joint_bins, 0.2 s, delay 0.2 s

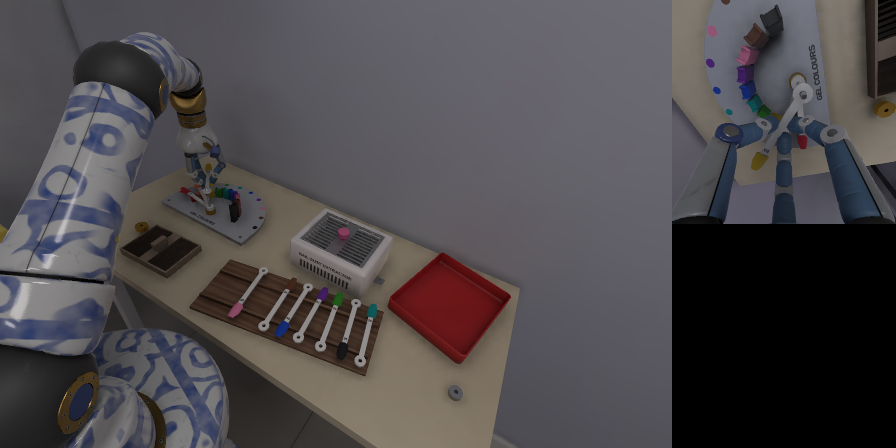R joints -45 54 14 58 -14 69 -92, 445 473 837, 2 0 -100, -86 50 -2, 11, tips 0 -15 147, 11 6 146, -11 7 146. Torso joints 442. Base. Camera 150 -260 1323, 57 52 -64, 72 -69 9

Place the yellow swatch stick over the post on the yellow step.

128 131 128 130 127 124 129 0 128 128 128 128 129 128 127 129 128 128 128 128 128
